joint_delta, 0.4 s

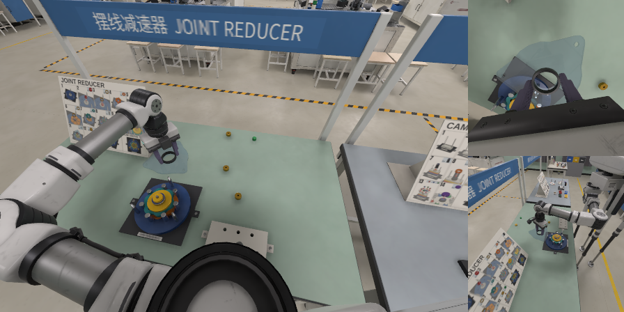R joints -71 92 87 103 88 93 115, 715 163 919, 1 1 -100, 53 -85 0, 53. Torso joints 627. Base. Head -9 49. Camera 247 -12 1416, 65 -10 -75, -15 -99 0

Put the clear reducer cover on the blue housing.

R345490482663486514502490 B500500500
